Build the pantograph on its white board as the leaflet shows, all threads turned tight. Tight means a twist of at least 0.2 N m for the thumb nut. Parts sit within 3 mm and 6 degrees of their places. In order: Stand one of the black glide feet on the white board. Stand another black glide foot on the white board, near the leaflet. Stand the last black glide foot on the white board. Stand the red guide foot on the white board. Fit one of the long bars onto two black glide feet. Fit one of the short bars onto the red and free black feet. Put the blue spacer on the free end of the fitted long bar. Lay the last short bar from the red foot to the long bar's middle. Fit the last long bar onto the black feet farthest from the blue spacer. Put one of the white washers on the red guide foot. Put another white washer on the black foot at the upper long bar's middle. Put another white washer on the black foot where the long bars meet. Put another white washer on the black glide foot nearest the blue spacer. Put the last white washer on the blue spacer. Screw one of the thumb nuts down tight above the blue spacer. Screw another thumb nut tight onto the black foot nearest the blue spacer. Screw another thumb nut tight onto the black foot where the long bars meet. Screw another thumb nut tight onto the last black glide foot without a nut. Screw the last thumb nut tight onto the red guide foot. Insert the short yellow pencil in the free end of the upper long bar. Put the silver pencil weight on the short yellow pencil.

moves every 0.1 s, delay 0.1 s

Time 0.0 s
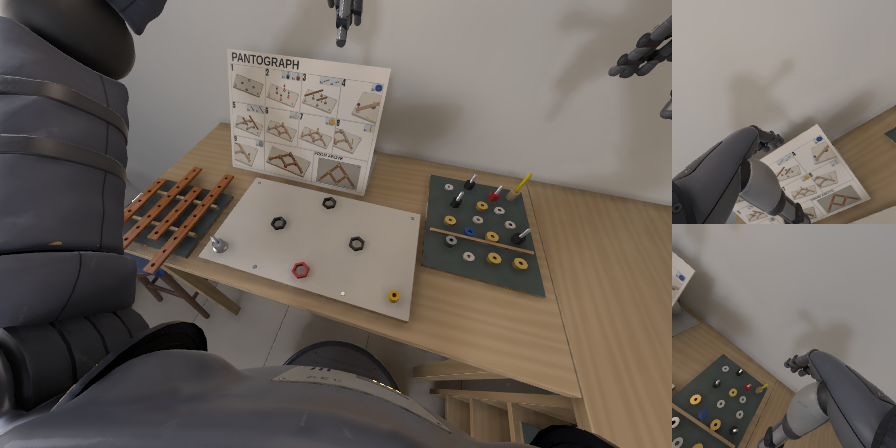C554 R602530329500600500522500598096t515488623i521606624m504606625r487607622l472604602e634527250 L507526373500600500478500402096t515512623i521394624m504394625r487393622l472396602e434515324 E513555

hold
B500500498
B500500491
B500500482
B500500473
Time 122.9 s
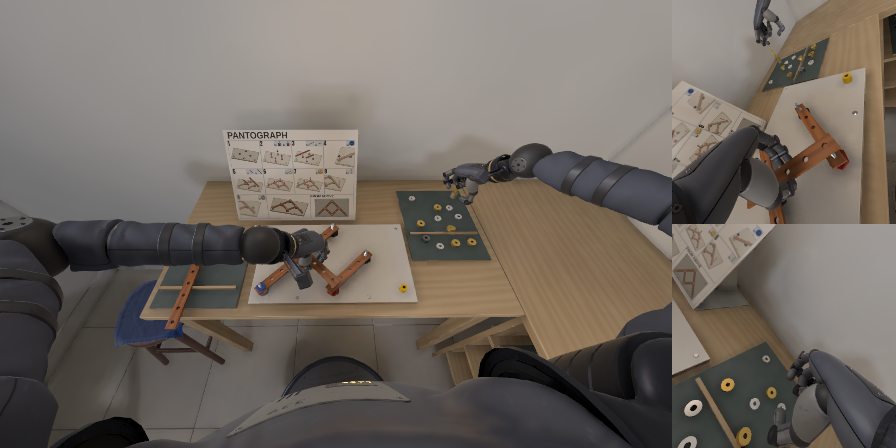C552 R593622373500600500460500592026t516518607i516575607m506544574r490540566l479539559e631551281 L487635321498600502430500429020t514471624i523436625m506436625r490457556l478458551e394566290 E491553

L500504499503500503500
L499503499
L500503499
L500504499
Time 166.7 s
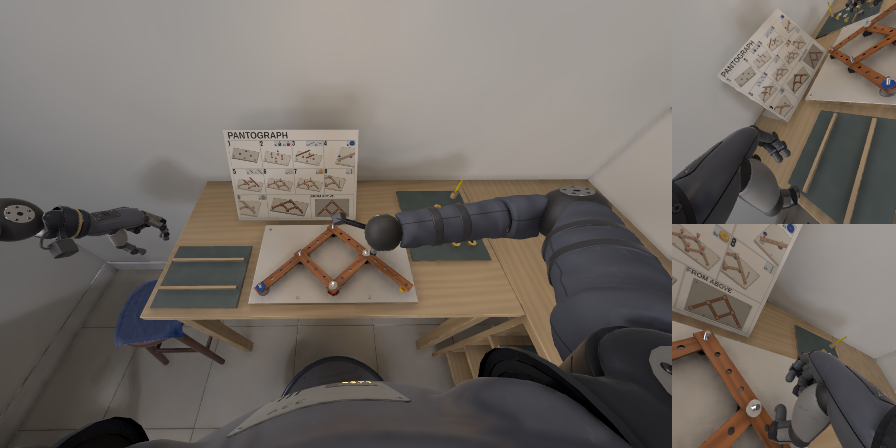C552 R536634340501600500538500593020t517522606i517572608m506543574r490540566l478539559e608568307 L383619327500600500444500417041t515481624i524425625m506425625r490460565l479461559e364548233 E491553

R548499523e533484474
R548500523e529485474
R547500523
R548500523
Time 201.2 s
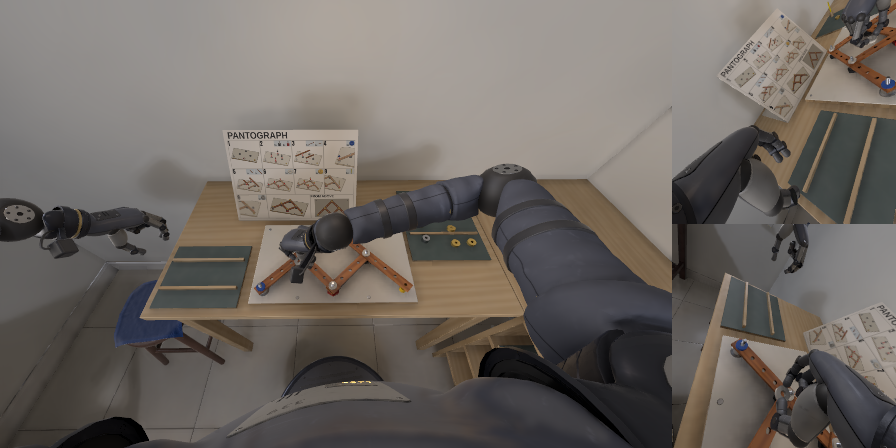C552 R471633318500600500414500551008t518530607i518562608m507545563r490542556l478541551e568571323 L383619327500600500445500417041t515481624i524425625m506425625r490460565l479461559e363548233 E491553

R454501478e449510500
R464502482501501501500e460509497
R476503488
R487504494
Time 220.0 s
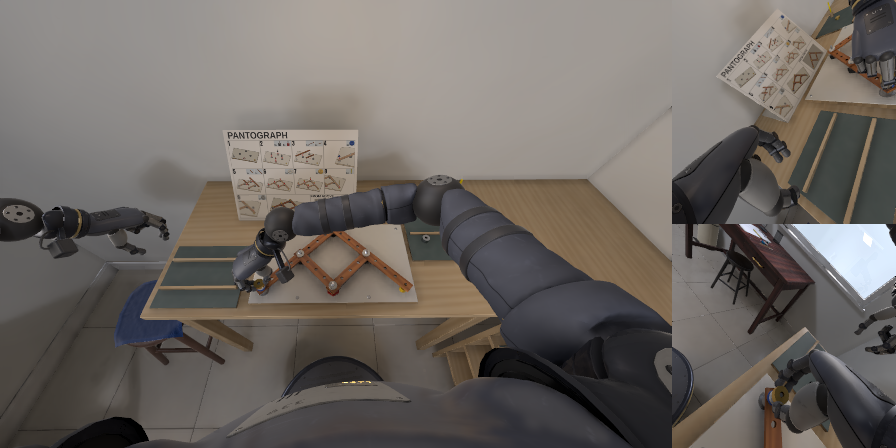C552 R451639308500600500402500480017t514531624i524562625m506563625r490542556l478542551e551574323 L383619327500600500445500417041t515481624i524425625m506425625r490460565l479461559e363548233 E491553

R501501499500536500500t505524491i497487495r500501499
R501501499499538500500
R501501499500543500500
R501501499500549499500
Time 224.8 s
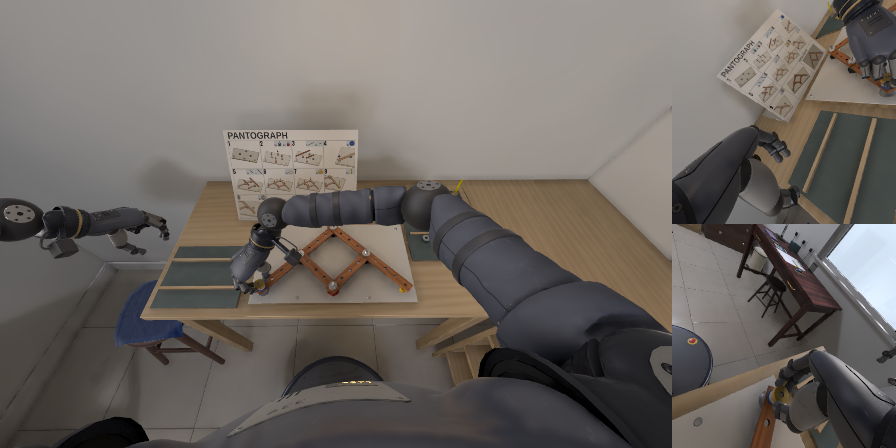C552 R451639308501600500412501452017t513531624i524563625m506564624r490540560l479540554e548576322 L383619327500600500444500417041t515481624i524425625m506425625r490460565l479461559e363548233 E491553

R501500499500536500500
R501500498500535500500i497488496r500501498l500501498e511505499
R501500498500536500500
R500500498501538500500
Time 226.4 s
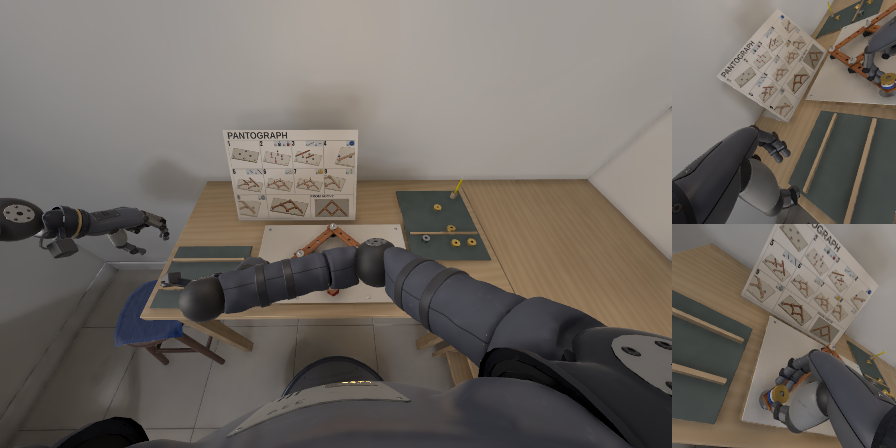C552 R450639308499600500533500594023t515529624i525567625m506567625r490542556l478542551e520592304 L383619327500600500444500417041t515481624i524425625m506425625r490460565l479461559e363548233 E491553

R501499500
Rt500497500i499500500m500501500r500500502l501499502
Ri499500500r500499503l500499503
R500500500500496500500r500498507l501498506
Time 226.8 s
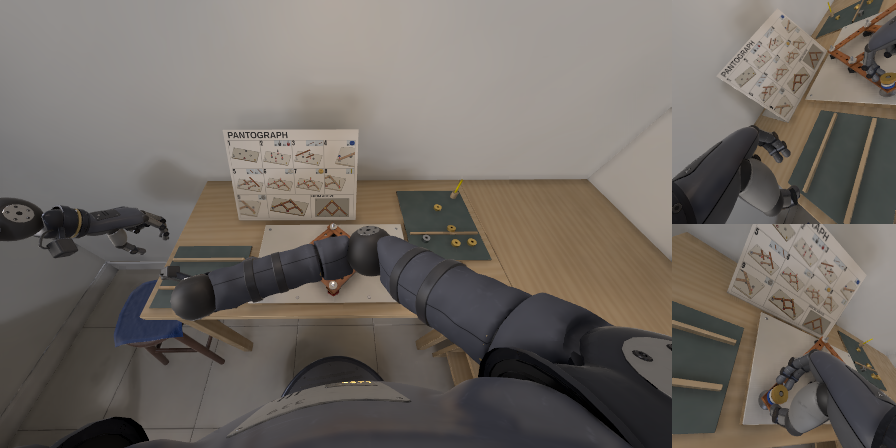C552 R450639308500600500537500593028t515525624i524569625m506569625r490542558l478541552e518590304 L383619327500600500445500417041t515481624i524425625m506425625r490460565l479461559e363548233 E491553

R500501500500478500500r500499506e517499510
R501500500500458500500l500500503e535506514
R502500500500449501500r500500502l500500502e546514512
R502500500500447501500r500500502l500500502e549512511
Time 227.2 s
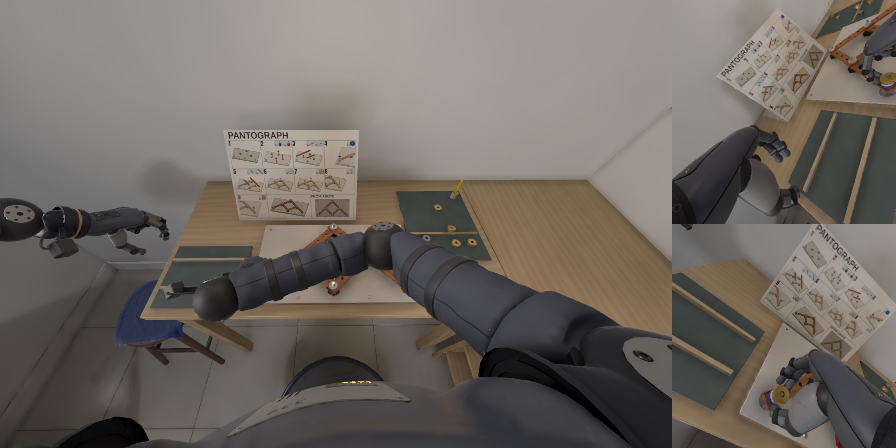C552 R451639308500600500485500599029t515525624i524569625m506569625r490540564l478540557e531593309 L383619327500600500444500417041t515481624i524425625m506425625r490460565l479461559e364548233 E491553

R501499500500447500500r500500502
R500499500500447500500r500500502
R500500501499447501500l501499501
R501500501499448501500e528468520
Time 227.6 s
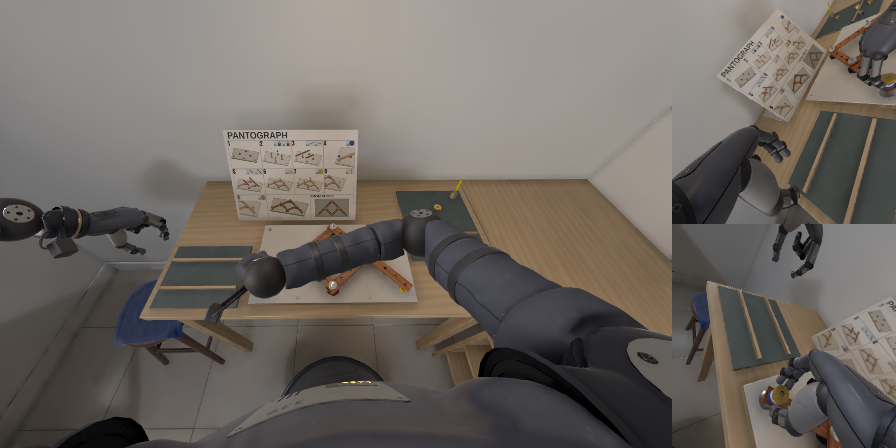C552 R451639308501600500418501557029t515525624i524569625m506569625r490540566l478540559e549587317 L383619327500600500445500417041t515481624i524425625m506425625r490460565l479461559e364548233 E491553

R501499501499453501500
R501499501499459501500
R500500501499463500500
R499499502500466500500m501501500
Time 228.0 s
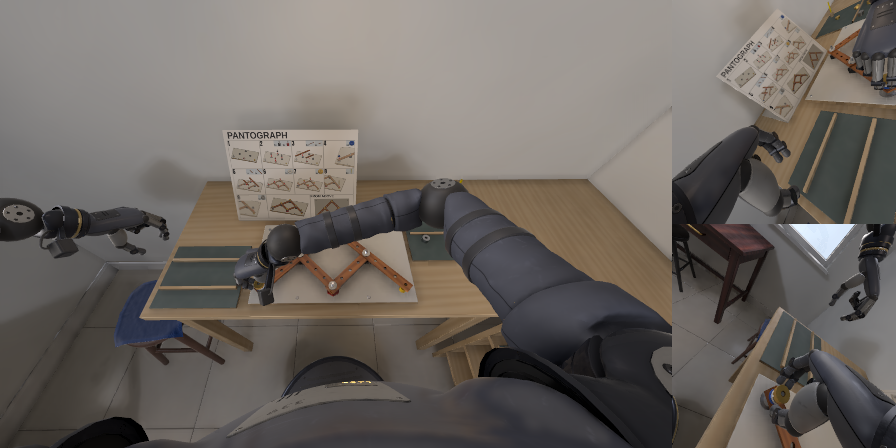C552 R451639308501600500400501494029t515525624i524569625m506569625r490540566l479539560e552573323 L383619327500600500445500417041t515481624i524425625m506425625r490460565l479461559e363548233 E491553

R499499502500467501500
R500500501499466500500
R500500501499463500500e484519492
R499499500500459501500e478530486
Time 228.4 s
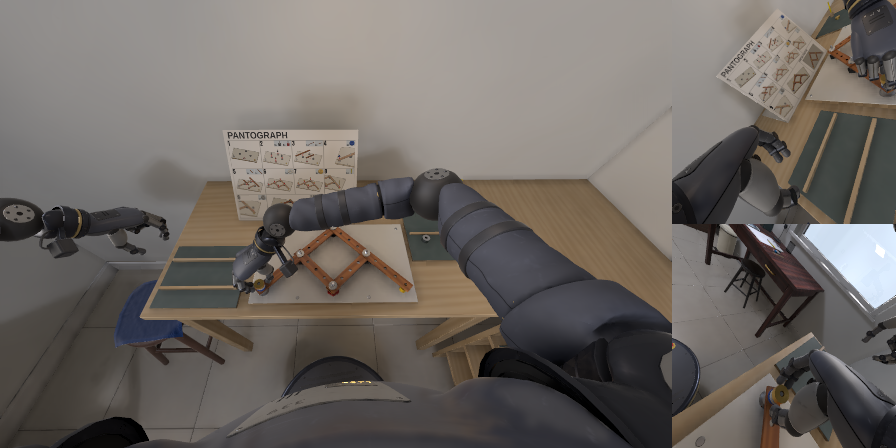C552 R451639309501600500416501445029t515525624i524569625m507570625r490540566l479539560e546574322 L383619327500600500445500417041t515481624i524425625m506425625r490460565l479461559e363548233 E491553

R499500499500455500500t500501500
R500500500500450500500t501510498i500495499m499495499r500500498l500501499
R499499500500448500500t500506500i500496500m500493500r501500500l500501500
R499500500501447500500t500502501m500491501r500500501
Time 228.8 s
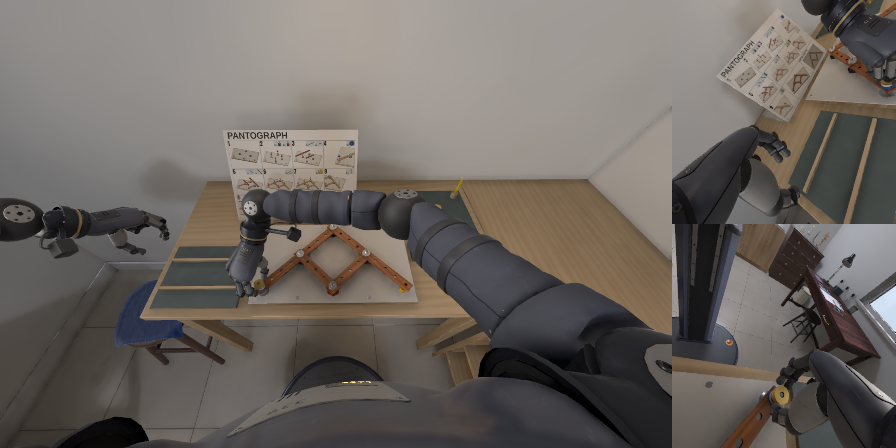C552 R451639308500600499475499403022t516529623i524566625m506566625r490540565l479539559e528578316 L383619327500600500445500417041t515481624i524425625m506425625r490460565l479461559e363548233 E491553

R499500500501458500500t499495501i500497501m500502501r500500501l500500501
R500500500501478499500i500496500
R501500501501504499500i500495500
R502500501501532500500t500509499i500497499m500493499r500500499l500500499e533505517
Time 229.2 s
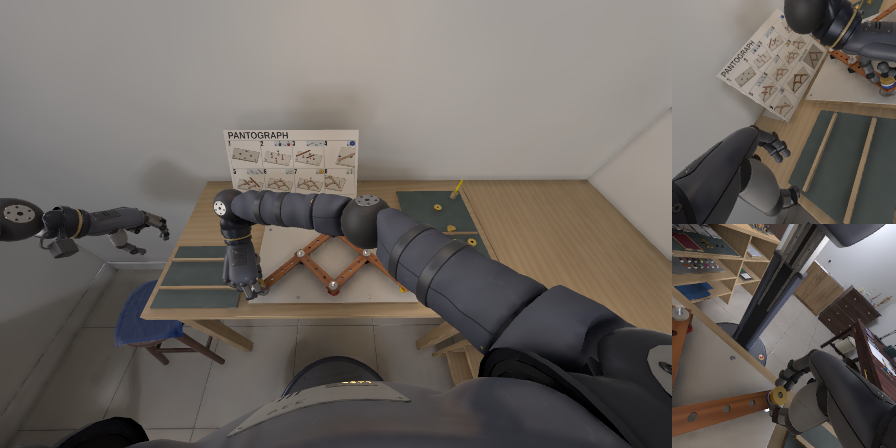C552 R451639308501600500508500400026t515525624i524563626m506568626r490540566l479540560e518576312 L383619327501600500444500417041t515481624i524425625m506425625r490460565l479461559e364548234 E491553

R502500501501548500500t501520495i499493497m500487496r500500497l500500498
R502500501500553500500t503529490i498489495m499484494l501500497
R501500500500552501500t503526490i498488495m499485493r500500497e553507513
R501499500500548501500i497487496m499484494r500500497l501501497
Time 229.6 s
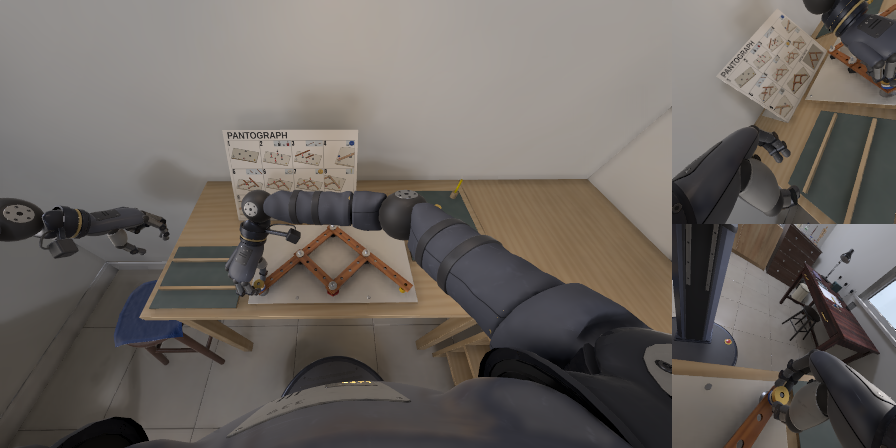C552 R451639308501600500438501422017t514531624i524562625m506564625r490540563l479540557e540580319 L383619327500600500444500417041t515481624i524425625m506425625r490460565l479461559e363548233 E491553

R501499500500544501500r500500497
R501500500500542500500r500500497l500500498e527503502
R501500499500542500500m500484493r500500497l500500498e522520493
R501500499500542500500e517533485
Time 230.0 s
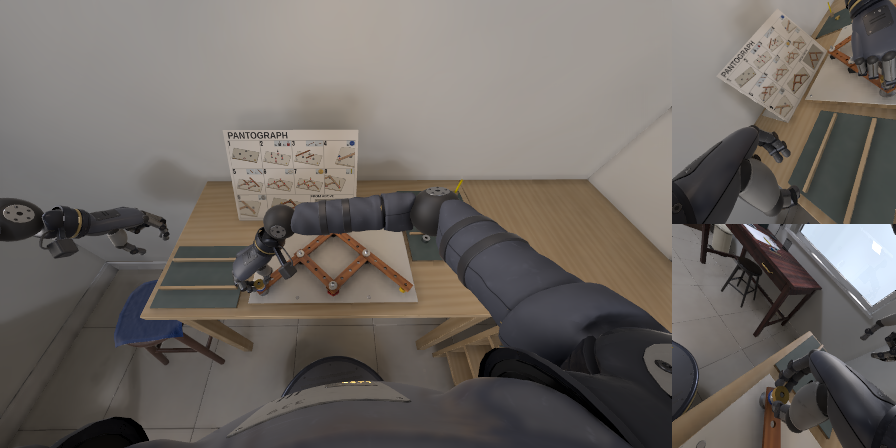C552 R451639308501600500403501475017t514531624i524562625m506564626r490540560l479540554e552583319 L383619327500600500445500417041t515481624i524425625m506425625r490460565l479461559e364548233 E491553

R501500499500543500500r500501497l500501498
R500500499501544500500
R500500499501547500500
R500500499501551500500t504524491r499501499l500501498
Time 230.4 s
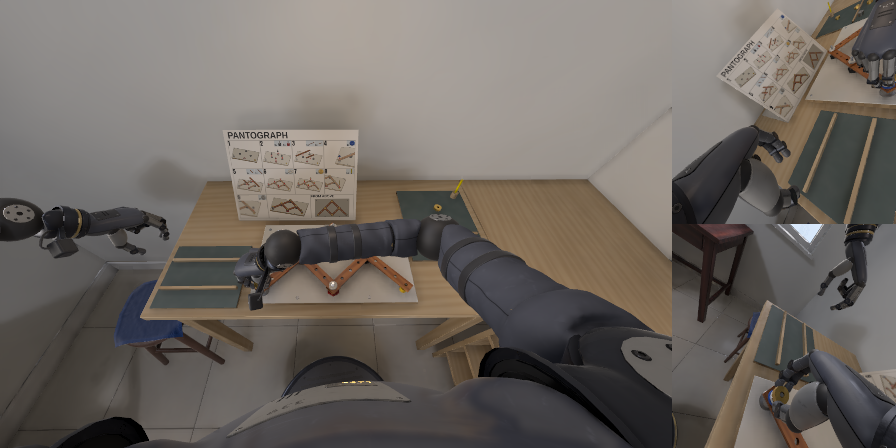C552 R451639308500600499409501541017t514531624i524563625m506564626r490541557l479541552e553596312 L383619327500600500445500417041t515481624i524425625m506425625r490460565l479461559e363548233 E491553

R500500499501554500500
R500500499501555500500e461519476
R500500499500554499500r500502499e456500488
R500500499500552499500t503520493i498489496m500487494r500501499e454493490
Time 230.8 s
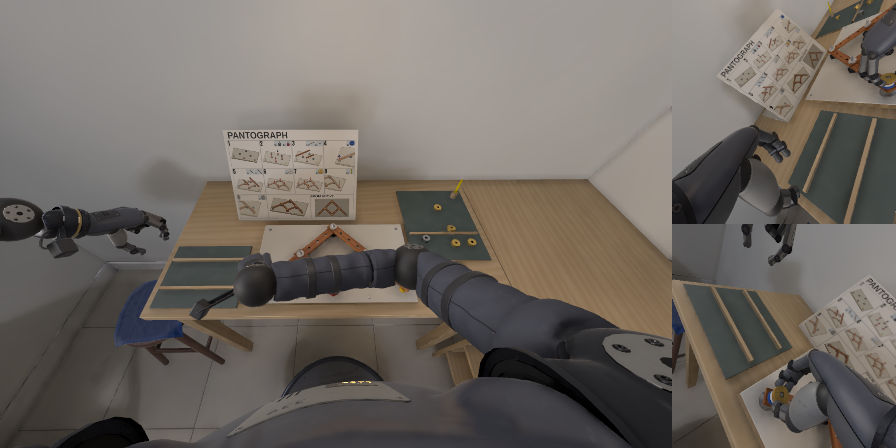C552 R450639308499600499468501595017t515531624i524563625m506564626r490542556l478542551e537603303 L383619327500600500445500417041t515481624i524425625m506425625r490460565l479461559e364548233 E491553

R500499499501543499500t501508498i499496499m500495498r500501500e462495488
R500499499501532499500t500499500i500501500m500501500r500499501e471493492
R500500498500526500500t499498500i500502500m500502500e476485501
R499500498500524500500t500497500i500503500m500503500r500499500e476466515 L500499499
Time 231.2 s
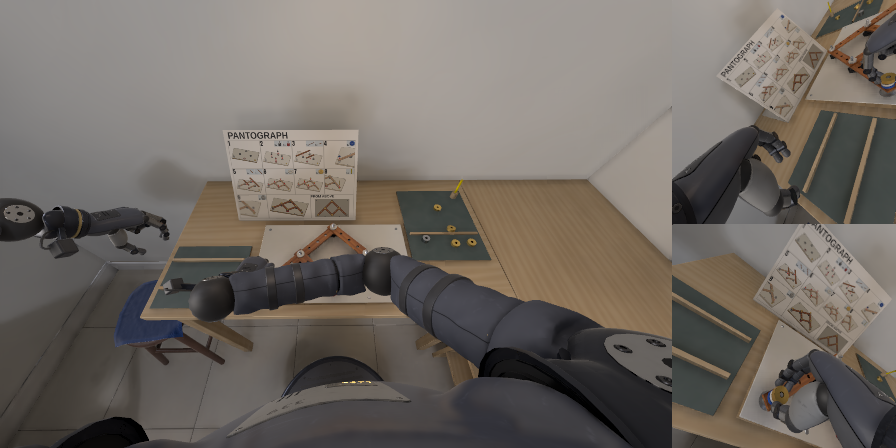C552 R450639308499600500521500598021t515530624i524565626m506566626r490542557l478542551e524599300 L383619327500600500444500417041t515481624i524425625m506425625r490460565l479461559e364548233 E491553

R500500500500518500500t500496500i499503500m500503500e481466516
R501499501500509499500t500496500i499503499m500503499r500500503l500500503
Rt500497500m500502499r500499504l500499503
Ri500502500l501498506 L502500500
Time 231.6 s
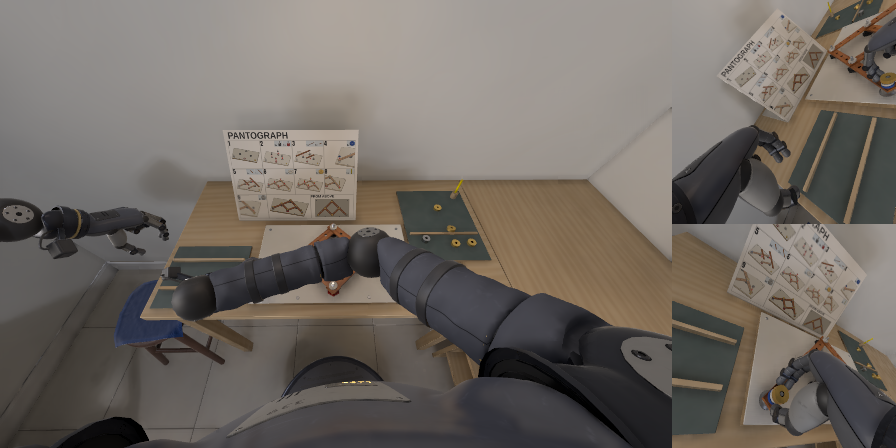C552 R450639308500600500538500593029t515526624i523569625m506570625r490541559l478542553e519591304 L383619327500600500444500417041t515481624i524425625m506425625r490460565l479461559e364548233 E491553

Rr500499506l500499503
R500500500500488501500m500499500
R500500500500466501500r500500504l500500502e526497517
R501500500500452500500r500500502e541508515
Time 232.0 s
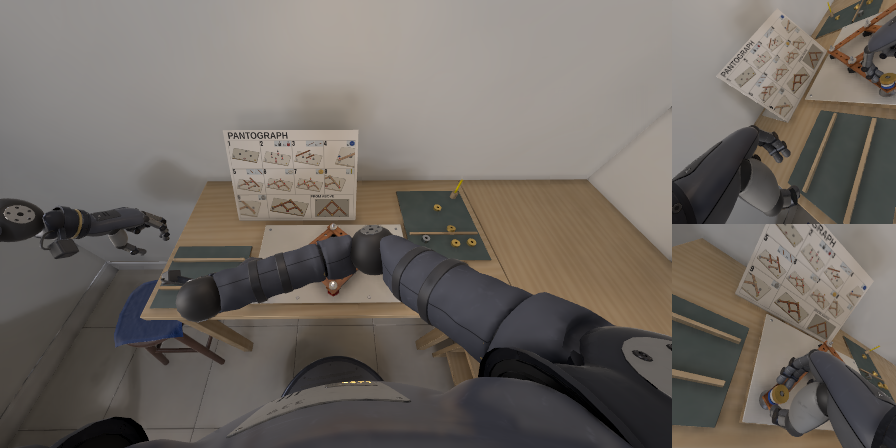C552 R450639308500600500514500599029t515525624i523570625m506569625r490540565l478540556e524590308 L383620327501600500444500417041t515481624i524425625m506425625r490460565l479461559e364548233 E491553

R503500500500447500500e547515510
R502500500500447500500r500500501l500500501e549508512
R501499500500447501500
R500499500500447501500
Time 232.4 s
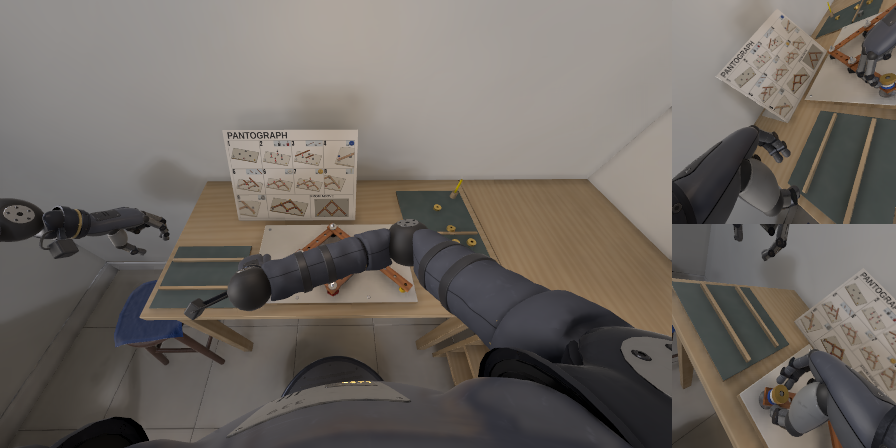C552 R451639308500600500438500579029t515525624i523570625m506569625r490540566l478540558e543592313 L383619327500600500445500417041t515481624i524425625m506425625r490460565l479461559e363548233 E491553

R500500501500447500500l501499501e531470521 L499500500
R501500501499450500500
R501499501499456501500
R500499501499461501500
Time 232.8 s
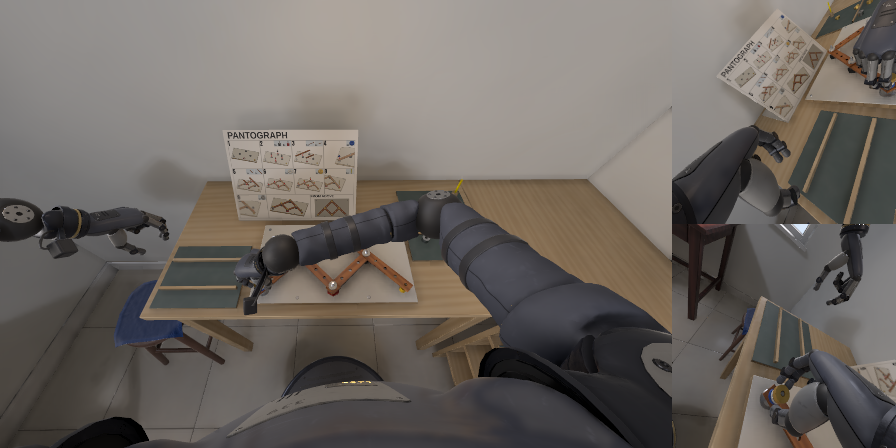C552 R451639308501600500401501516029t515525624i523570625m506569625r490540566l479539559e552579321 L383619327500600500445500417041t515481624i524425625m506425625r490460565l479461559e363548233 E491553

R500499501499464500500
R499499501499466500500
R499499502499467501500
R499500501500466501500
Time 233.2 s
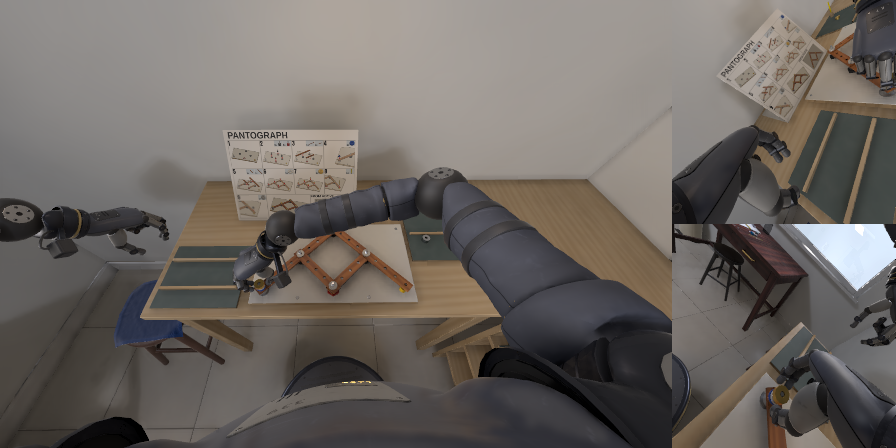C552 R451639308501600500407501463029t515525624i523570625m506569625r490540566l479539559e549571323 L383619327500600500445500417041t515481624i524425625m506425625r490460565l479461559e364548233 E491553

R499500500500462500500e482524489
R500499500500459500500t500502500i500497500m500498500e473529485
R500500500499454500500t501505499r500500499
R499500500500449500500t500501500r499500500 L500500500
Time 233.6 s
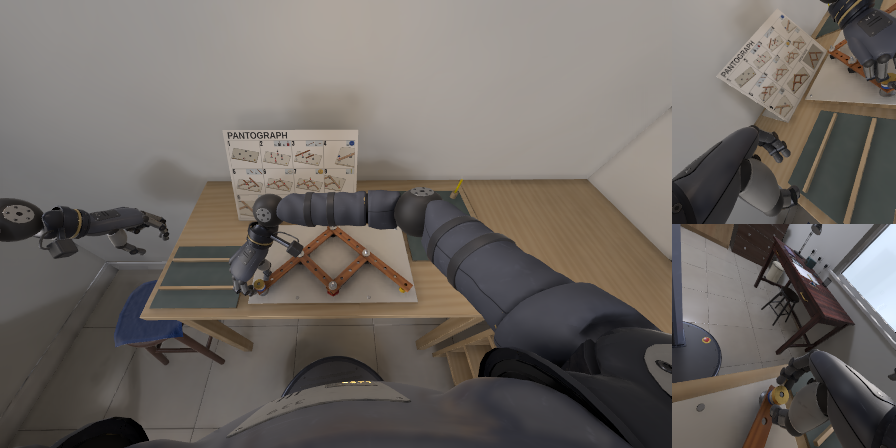C552 R451639308500600500446500416026t515527624i523568625m506568625r490540566l479539559e537580318 L383619327500600500445500417041t515481624i524425625m506425625r490460565l479461559e363548233 E491553

R499500500500447500500t500503501i500495500m500496501r499500500
R499500500501449500500i500495500m500496500r500500501
R500499500501466500500t500503500i500495500m500495500r501500500e462486487
Rt500504499i500498499m500498499
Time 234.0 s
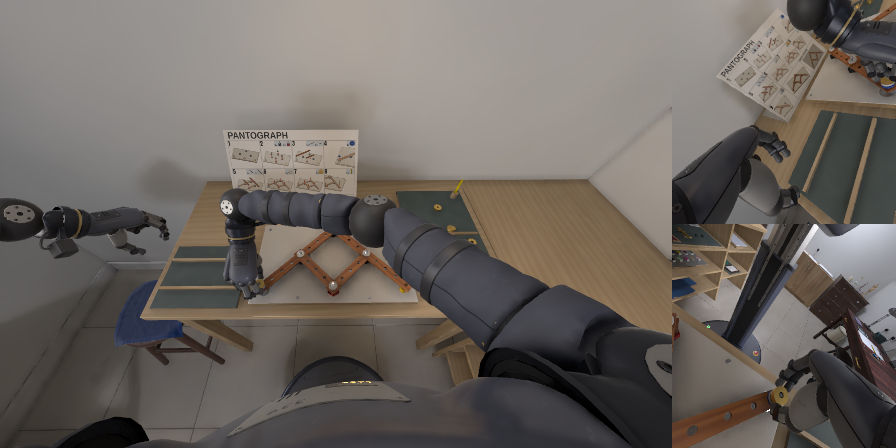C552 R451639308500600499512499401021t516527625i524563626m506564625r490540566l479539559e517576311 L383619327500600500444500417041t515481624i524425625m506425625r490460565l479461559e364548233 E491553

R501500501501516499500t500515496i499494498m500494498r500500498l500500499
R501500501501540500500t501525491i498489496m500490495r500500497l500500497
R502500501501551500500t501520493i499491497m500492496l501500497
R502500500500553500500t502521493i499490497m499489496r500500497e555509515
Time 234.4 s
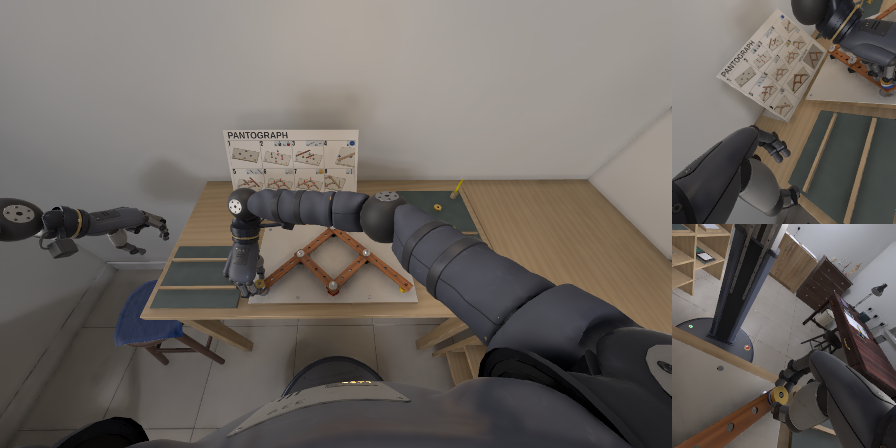C552 R451639308501600500465500406018t514530624i524563625m507564625r490540564l479539557e531579316 L383619327500600500444500417041t515481624i524425625m506425625r490460565l479461559e363548233 E491553

R501500500500550501500t504522492i498488496m499487495r500500497l501501498
R501500500500546501500t505525491i498487496m499485494l500500498
R501500500500543500500t505526490r500500497l500500498
R501500499500541500500r500500497l500500498e525507500
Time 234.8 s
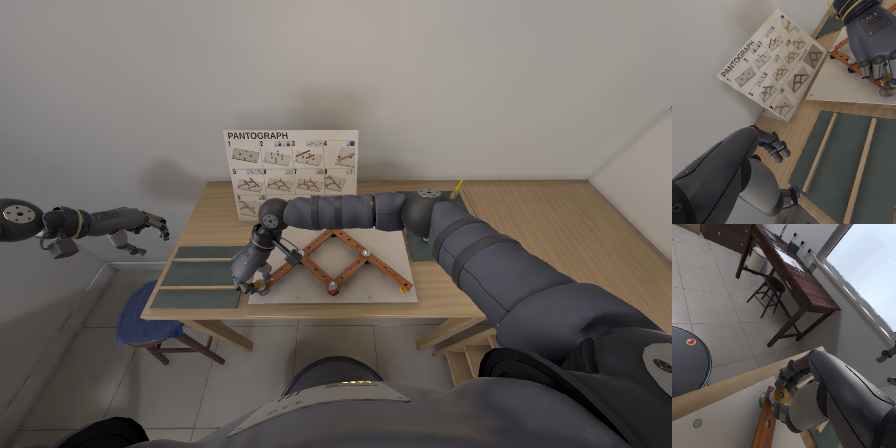C552 R451640308500600499412500453017t515530624i524562625m506564625r490540561l479539554e549580320 L383620327500600500444500417041t515481624i524425625m506425625r490460565l479461559e363548233 E491553

R501500498501541500500l500501498e520527489
R501500498501542500500r500501498l500501498e513534483
R501500499501543500500
R501500499501544500500
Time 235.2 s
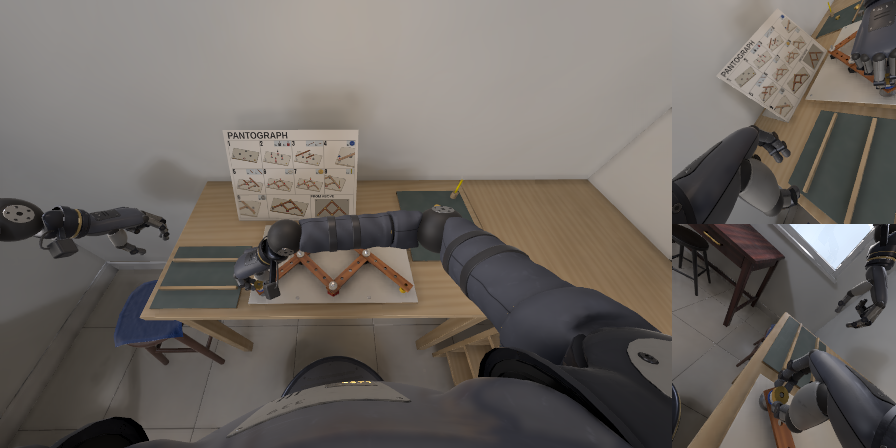C552 R451639308500600499401500514017t515531624i525562625m506564625r491540558l479540552e555592314 L383619327500600500445500417041t515481624i524425625m506425625r490460565l479461559e363548233 E491553

R500500499500549499500i497487495m500485493r499501498l500501499
R500500499500553499500
R500500498501554499500
R500500498501554499500r500502499e458509483
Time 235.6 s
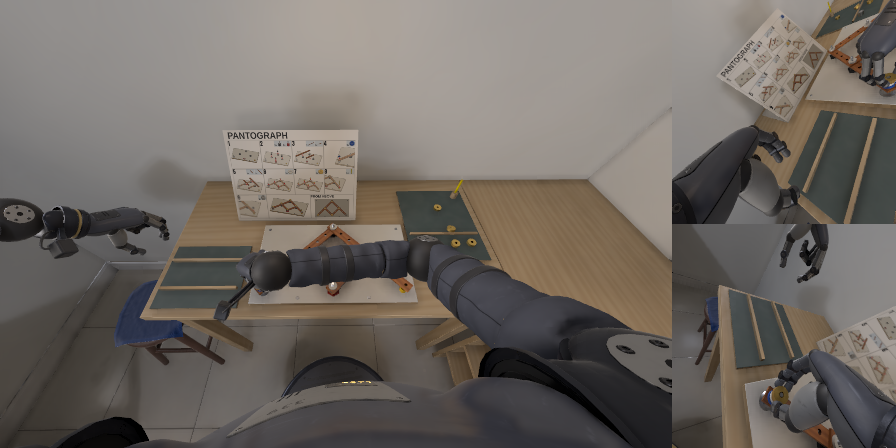C552 R451640308499600499439501580017t516531624i524562625m507564625r490541556l478541551e545605303 L383619327500600500445500417041t515481624i524425625m506425625r490460565l479461559e363548233 E491553

R500500498501554499500e454494492
R500500498501549499500t502516495i498492497m499491496r500501500e455490492
R500499498501537499500t500503500i500499500m500498500r500499500e465490494
R500499499500527498500t500499500i500501500m500501500e474493494
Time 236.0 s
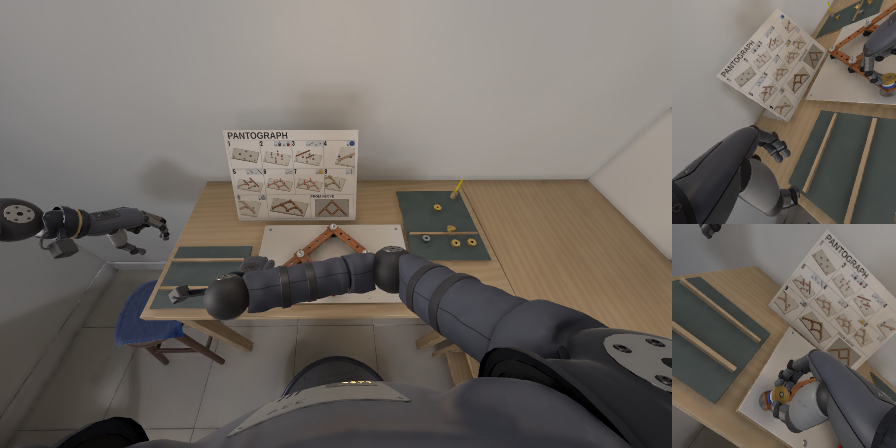C552 R451640308498600500506500600018t515530624i524563625m507565625r490542556l478542551e528602300 L383619327500600500444500417041t515481624i524425625m506425625r490460565l479461559e364548233 E491553

R498500498500523499500t500498500i500502500m500502500e476483502
R499500498500522499500t500497500i500503500m500503500e476465515 L500499499
R500500500500516499500t500495500i500504500m500503500r500499502l500499501e482470513
R501499501500507499500i499504500m500502499r500497503l501498503
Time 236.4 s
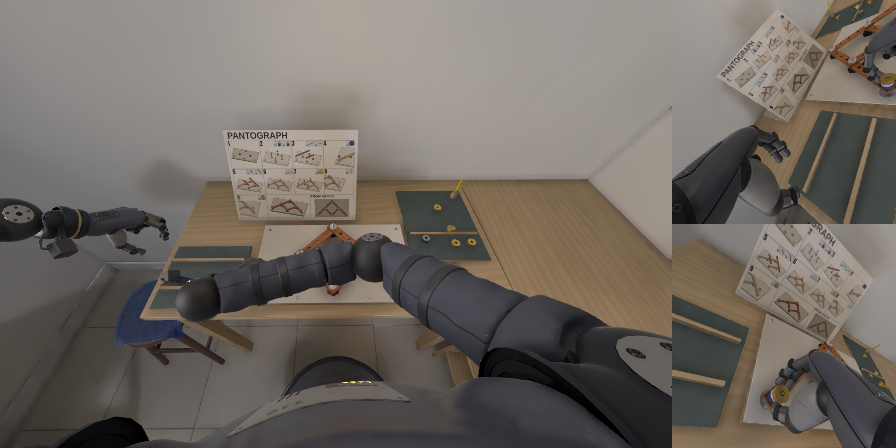C552 R450640308499600500536500593026t515527624i525567625m507569626r490541556l478541551e519591304 L383619327500600500445500417041t515481624i524425625m506425625r490460565l479461559e364548233 E491553

Rr500499506l500498505 L501500500
Ri499501500m499500500r500500504l500499503
Rr500500503l500500502
R500500500500484500500r500500502l501500502
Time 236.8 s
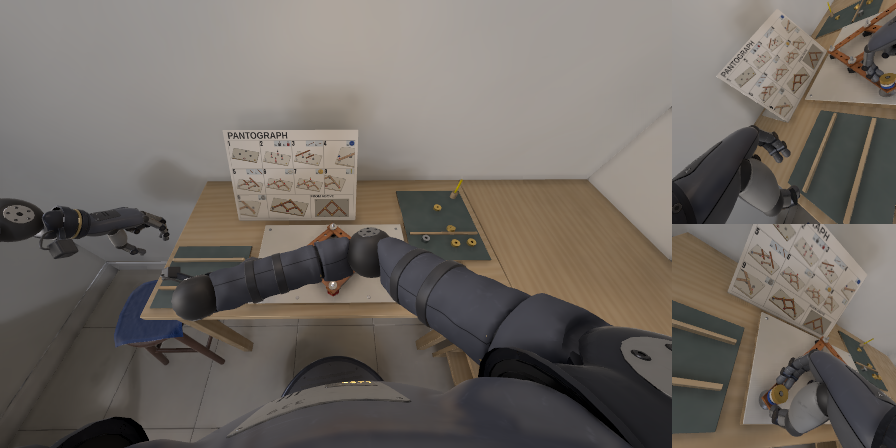C552 R450639308500600500537500593030t515525624i524569625m506570625r490540562l478539555e518591304 L383619327500600500445500417041t515481624i524425625m506425625r490460565l479461559e363548233 E491553

R501501500500462500500r500500502e529500517
R502500500500450500500r500500502e543511514
R502500500500448500500r500500502l500500502e548515509
R502500500500447501500r500500502e548504512
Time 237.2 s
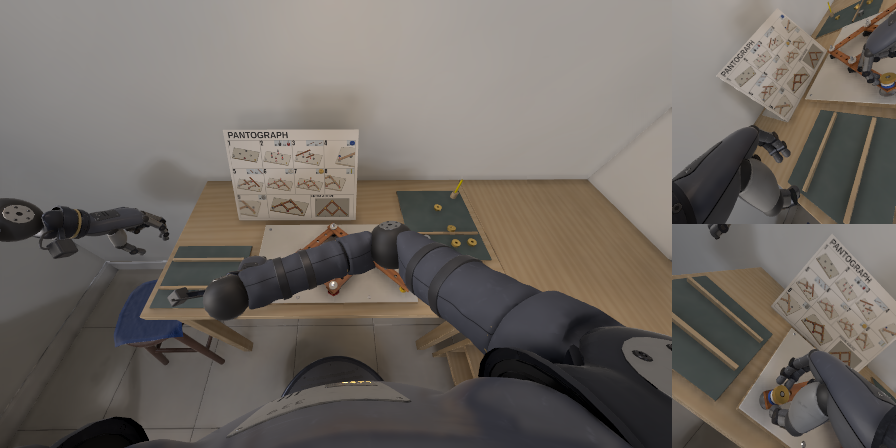C552 R450639308501600500471500596030t515525624i523569625m506570625r490540564l479539558e534594310 L383619327500600500444500417041t515481624i524425625m506425625r490460565l479461559e363548233 E491553

R501500500500447501500l500500502 L500500500
R500500500500447500500
R500500501499447500500
R501499501499452501500e519466519
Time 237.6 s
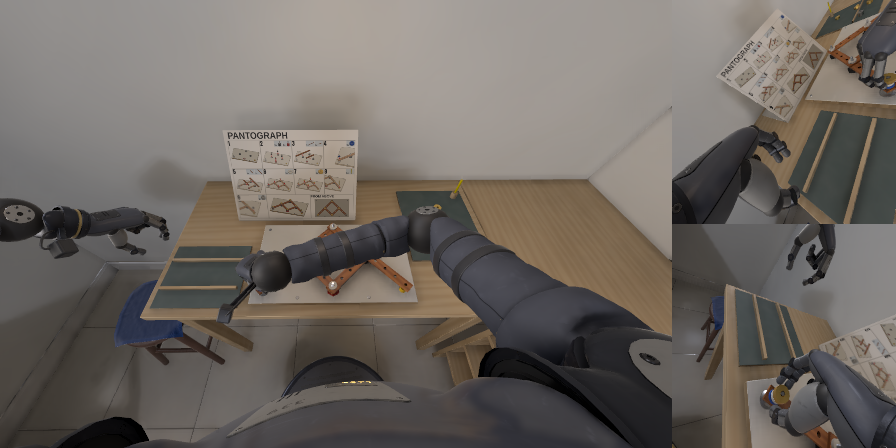C552 R451640308501600500410501544030t515525624i523569625m506570625r490540566l479539559e551586318 L383619327500600500445500417041t515481624i524425625m506425625r490460565l479461559e363548233 E491553

R501499501499458501500
R500499501499462500500
R499499502499465500500
R499499502499466501500
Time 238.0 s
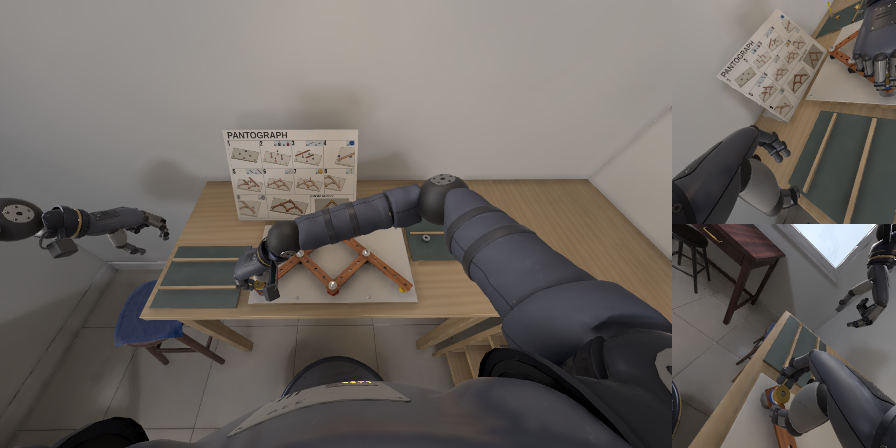C552 R451639308501600500401501486030t515525624i523569625m506570625r490540566l479539559e551572324 L383619327500600500445500417041t515481624i524425625m506425625r490460565l479461559e363548233 E491553

R500500502499467501500
R500500501500465500500e485514494
R499499500500461500500e480528487
R499499499500458500500e471525485
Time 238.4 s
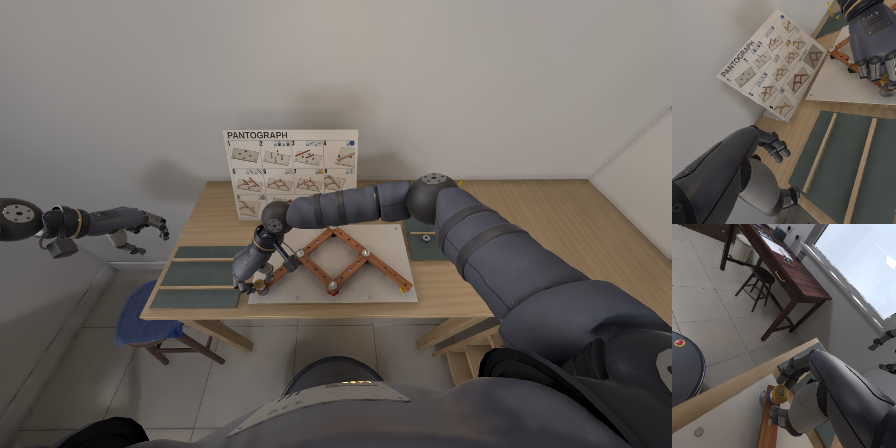C552 R451639309500600500423500436030t515525624i523569625m506570625r490540566l479539559e544577321 L383619327500600500445500417041t515481624i524425625m506425625r490460565l479461559e363548233 E491553

R500501500500453500500t500507499i500496499m500496499l500500499
R499500500500449500500t500503500i500496500m500496500l501500500
R499500500500447500500t500503500i500496500m500495500
R499499500500451500500t500499501i500497501m500496501l500500501
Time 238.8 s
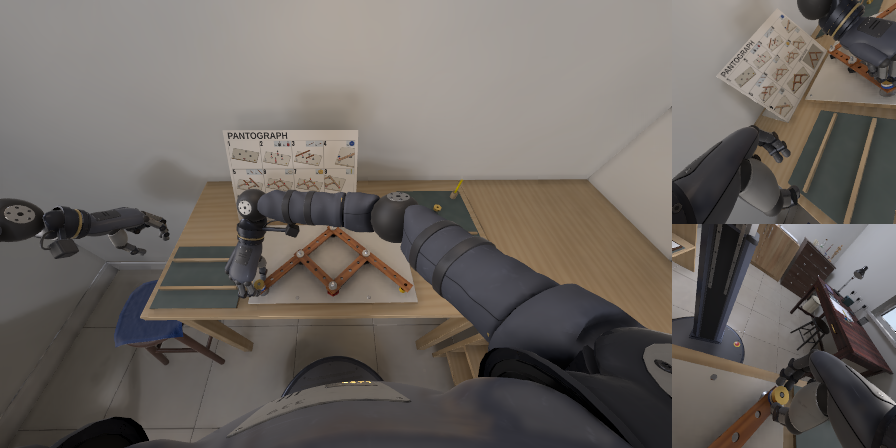C552 R451640308500600499487499401023t515528624i523566625m506566625r490540566l479539559e524578314 L383620327500600500445500417041t515481624i524425625m506425625r490460565l479461559e363548233 E491553

R500499500501470500500t500498500i500495500m500495500
R500500501501493500500t499500500i500497500m500498500
R502501502501521499500t501512497i499495498m500496498r500501499l500500499e521502511
R502501501501543499500t502522493i499491496m500492495r500500497l501500497
